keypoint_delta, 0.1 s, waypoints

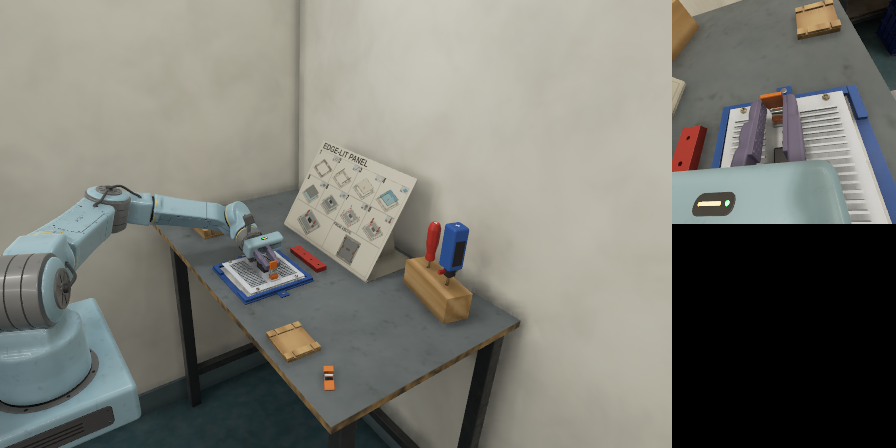R -148 620 1054, 57 28 -77, -80 1 -59, 19. Base. Camera 1481, 2 43 90, 100 -4 0

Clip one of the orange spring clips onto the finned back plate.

R501511500485498489515498511 B500500500
